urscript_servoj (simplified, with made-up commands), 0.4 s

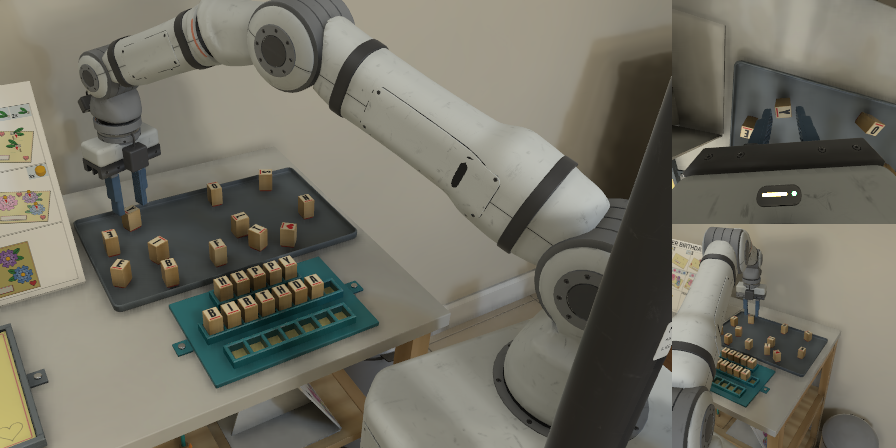R joints -29 65 52 0 64 3, 695 348 55, -1 0 -100, 43 -90 -1, 34. Torso joints 482. Base. Camera -284 480 670, 73 -38 -57, -43 -90 5
servoj([-0.4997, 1.1295, 0.9028, 0.0064, 1.1180, 0.0563])
rq_move(177)
set_torso([0.482])
set_base([0.000, 0.000, 0.0000])

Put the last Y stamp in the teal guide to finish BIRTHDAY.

servoj([-0.5000, 1.1530, 0.9055, 0.0066, 1.0903, 0.0649])
set_base([0.000, 0.000, 0.0001])
